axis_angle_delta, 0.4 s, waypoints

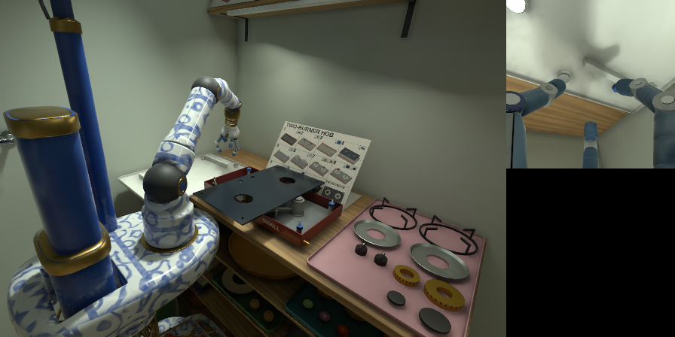R 588 358 108, 12 28 -95, -7 96 27, 66, tips 0 -41 147, 36 21 147, -35 20 147. Base. Camera -229 -592 527, 67 63 -38, 70 -72 4

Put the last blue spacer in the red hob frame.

position: 1.3 9.9 -1.2; rotation: 0.91 -0.19 -0.37 11.6; gripper: 6.6; thumb: 0.0 0.0 0.0; index: 0.0 0.0 0.0; middle: 0.0 0.0 0.0
base: 0.0 0.0 0.0
